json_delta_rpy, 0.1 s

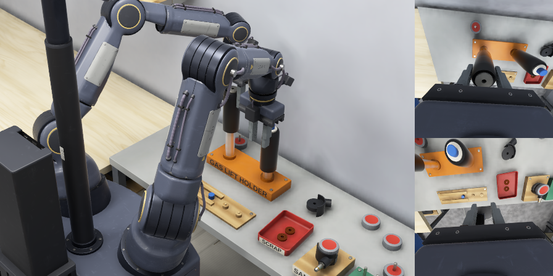R 445 -130 253, 0 0 -100, -1 -100 0, 31. L 561 70 235, 0 0 -100, -1 -100 0, 50. Base. Camera -648 -991 1240, 59 56 -58, 70 -72 1

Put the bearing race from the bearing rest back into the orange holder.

{"left": {"position": {"x": -0.1, "y": -0.1, "z": -11.4}, "grip": 0.36}}
